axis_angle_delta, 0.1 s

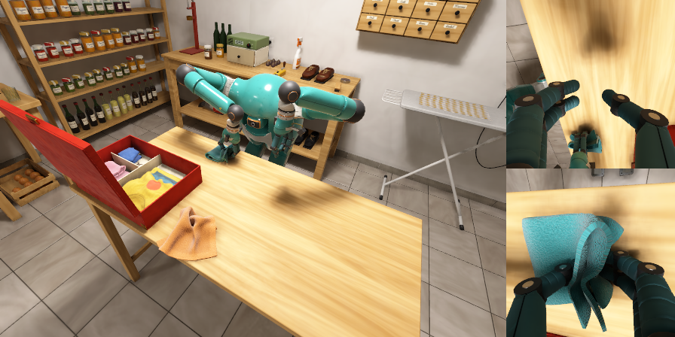R 417 -1 21, 1 -19 -98, -4 98 -19, 16, tips 0 -17 142, 12 15 144, -12 17 144. L 482 296 191, -1 -1 -100, 98 -17 -1, 28, tips 0 23 145, 12 -22 147, -12 -22 147. Base. Camera 1203 565 714, -69 -36 -63, -50 86 5

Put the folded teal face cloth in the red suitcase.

right position: 0.0 -0.3 -0.2; rotation: -0.99 -0.16 0.00 1.4; gripper: 1.5; thumb: 0.0 0.0 0.1; index: 0.0 0.1 0.1; middle: 0.0 -0.1 0.1
left position: 0.0 0.0 0.0; gripper: 2.8; thumb: 0.0 0.1 0.1; index: 0.0 0.0 0.0; middle: 0.0 0.0 0.0
base: 0.0 0.0 0.0
